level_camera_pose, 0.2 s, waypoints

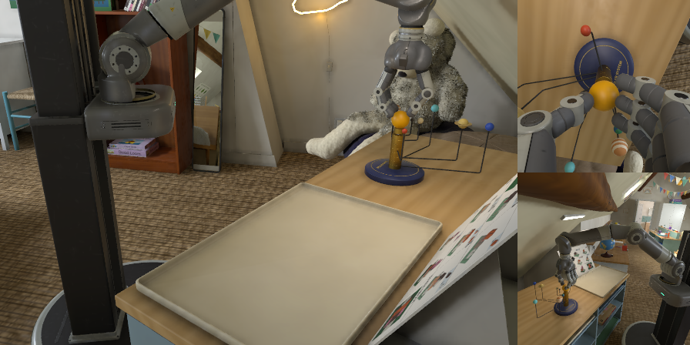R 376 297 1159, 0 100 0, -89 0 45, 28, tips 0 -25 176, 30 23 177, 0 26 178, -30 23 177. Base. Camera 1207, 0 38 92, 100 0 0
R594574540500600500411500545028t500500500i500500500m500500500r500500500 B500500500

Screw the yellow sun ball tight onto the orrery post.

R594575540500600500415500553013t500503499m500496499
